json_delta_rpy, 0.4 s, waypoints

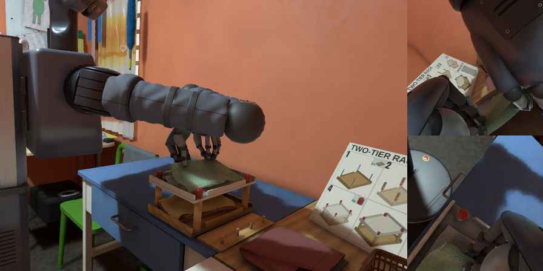R 349 -172 168, 4 -43 -90, -8 90 -43, 1, tips 16 30 124, 21 46 124, 4 46 125, -13 47 122, -28 49 110. L 471 -170 179, 4 -42 -91, -8 90 -42, 0, tips 15 -33 124, 21 -49 125, 3 -45 125, -12 -47 122, -28 -49 109. Base. Camera -196 -899 432, 65 74 -18, 76 -65 7

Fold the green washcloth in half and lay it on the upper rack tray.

{"right": {"position": {"x": -1.9, "y": 19.1, "z": -18.4}, "rotation": {"roll": -0.9, "pitch": -0.2, "yaw": 0.0}, "grip": 0.00, "thumb": {"thumb_x": 4.7, "thumb_y": 42.5, "thumb_z": -21.4}, "index": {"index_x": -3.8, "index_y": -20.6, "index_z": -11.6}, "middle": {"middle_x": 1.4, "middle_y": -10.2, "middle_z": -6.3}, "ring": {"ring_x": 0.0, "ring_y": 0.3, "ring_z": 0.0}, "little": {"little_x": 0.2, "little_y": 0.5, "little_z": 0.0}}, "left": {"position": {"x": -1.9, "y": 20.1, "z": -18.5}, "rotation": {"roll": -0.5, "pitch": 0.2, "yaw": -0.4}, "thumb": {"thumb_x": 6.1, "thumb_y": -41.1, "thumb_z": -21.2}, "index": {"index_x": -3.1, "index_y": 23.1, "index_z": -12.2}, "middle": {"middle_x": 2.2, "middle_y": 9.2, "middle_z": -6.0}, "ring": {"ring_x": 0.0, "ring_y": -0.2, "ring_z": -0.1}, "little": {"little_x": -0.1, "little_y": -0.7, "little_z": 0.0}}, "base": {"forward": -0.2, "left": 0.0, "turn_left": 0.0}}
